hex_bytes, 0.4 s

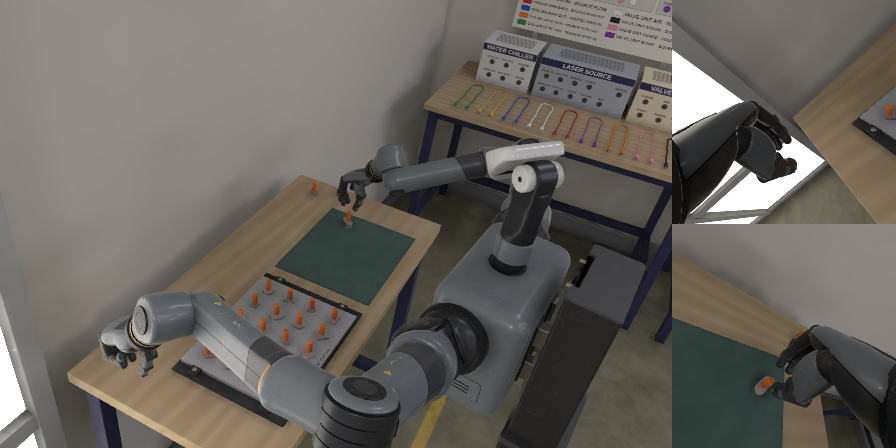R 142 967 1466, 0 100 1, -70 -1 71, 22, tips 16 27 123, 25 66 125, 6 66 125, -13 40 67. L -270 856 724, 0 100 0, 83 0 -56, 23, tips 17 -27 124, 25 -66 125, 6 -66 124, -13 -40 66. Base. Camera 1043, 6 58 81, 99 -10 0

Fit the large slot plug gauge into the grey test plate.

8008048208067F6805C43800800800800800800800800800800800800800800800800800800C3E800800800800800800800800800800800800800800800
